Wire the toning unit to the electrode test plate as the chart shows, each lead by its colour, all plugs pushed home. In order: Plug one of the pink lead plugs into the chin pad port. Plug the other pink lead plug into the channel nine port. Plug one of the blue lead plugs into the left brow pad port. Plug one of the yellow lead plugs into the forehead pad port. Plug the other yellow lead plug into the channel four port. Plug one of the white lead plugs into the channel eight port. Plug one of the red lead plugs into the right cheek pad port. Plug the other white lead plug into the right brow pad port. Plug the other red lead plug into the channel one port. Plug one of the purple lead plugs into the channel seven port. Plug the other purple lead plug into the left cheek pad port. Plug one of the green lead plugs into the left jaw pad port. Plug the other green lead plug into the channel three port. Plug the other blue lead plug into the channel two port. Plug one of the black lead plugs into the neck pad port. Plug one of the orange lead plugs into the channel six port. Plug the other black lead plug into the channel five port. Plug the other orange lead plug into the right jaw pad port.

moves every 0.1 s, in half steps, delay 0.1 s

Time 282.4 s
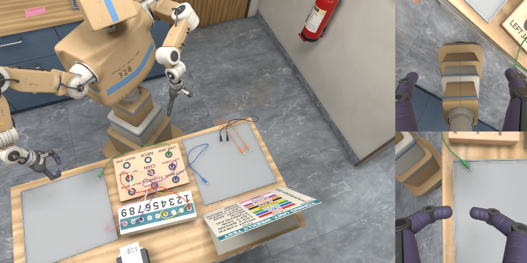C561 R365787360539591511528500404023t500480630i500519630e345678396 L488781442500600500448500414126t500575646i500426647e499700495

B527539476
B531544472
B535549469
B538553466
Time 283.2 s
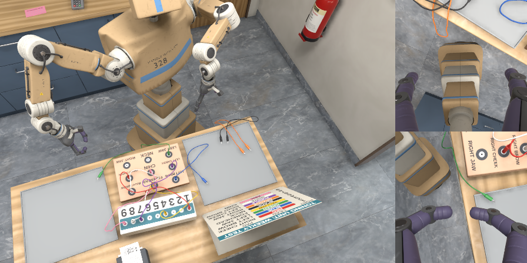C561 R390787388540592504510500401023t500480630i500519630e375678426 L525781447500600500434500425126t500575646i500426647e544700497

B535549469
B532545471
B527538475
B523532480
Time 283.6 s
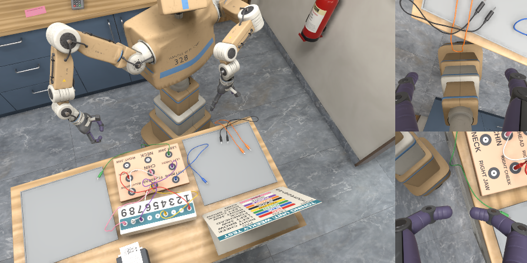C561 R404787402540592500501500400023t500480630i500519630e393679441 L545781447500600500427500432126t500575646i500426647e568700495

B518525484
B511517489
B505508495
hold
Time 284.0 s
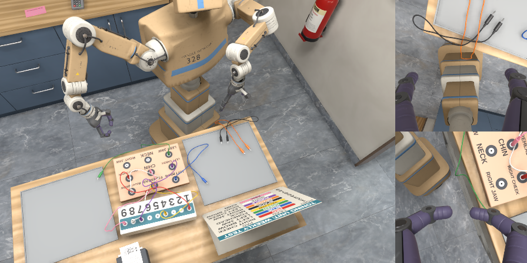C561 R413787408540592498496500400023t500480630i500519630e403679447 L555781446500600500424500435126t500575646i500426647e580700493

hold
hold
hold
hold
